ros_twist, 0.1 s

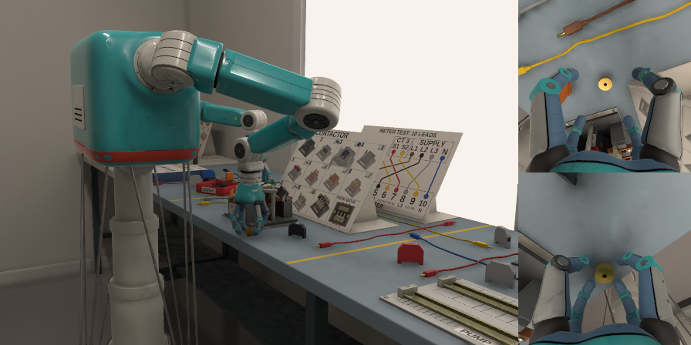R 282 -117 20, 0 1 -100, -100 -6 0, 46, tips 0 -30 123, 29 0 123, 0 29 123, -30 0 123. L 455 212 78, 1 0 -100, 90 44 1, 96, tips 0 56 123, 54 0 123, 0 -53 123, -54 0 123. Base. Camera -297 -1329 381, 44 88 -15, 89 -45 0

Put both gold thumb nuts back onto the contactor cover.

right_twist: {linear: {x: 0.000, y: 0.000, z: 0.000}, angular: {x: 0.00, y: 0.00, z: 0.00}}
right_gripper: {position: 0.045}
right_thumb: {thumb_x: 0.000, thumb_y: 0.000, thumb_z: 0.000}
right_index: {index_x: 0.000, index_y: 0.000, index_z: 0.000}
right_middle: {middle_x: 0.000, middle_y: 0.000, middle_z: 0.000}
right_ring: {ring_x: 0.000, ring_y: 0.000, ring_z: 0.000}
left_twist: {linear: {x: 0.000, y: 0.000, z: 0.000}, angular: {x: 0.00, y: 0.00, z: 0.00}}
left_gripper: {position: 0.080}
left_thumb: {thumb_x: 0.000, thumb_y: -0.022, thumb_z: 0.001}
left_index: {index_x: -0.034, index_y: 0.000, index_z: 0.000}
left_middle: {middle_x: 0.000, middle_y: 0.033, middle_z: 0.000}
left_ring: {ring_x: 0.034, ring_y: 0.000, ring_z: 0.000}
cmd_vel: {linear: {x: 0.000, y: 0.000}, angular: {z: 0.00}}
